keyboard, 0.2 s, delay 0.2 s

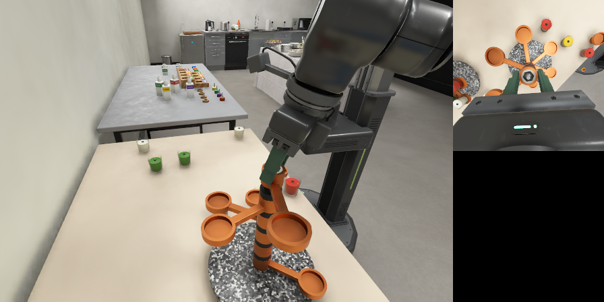R 80 220 311, -22 96 14, 54 0 84, 38. Camera 502, 0 51 86, 100 0 0

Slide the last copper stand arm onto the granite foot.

> d1 f1 z12
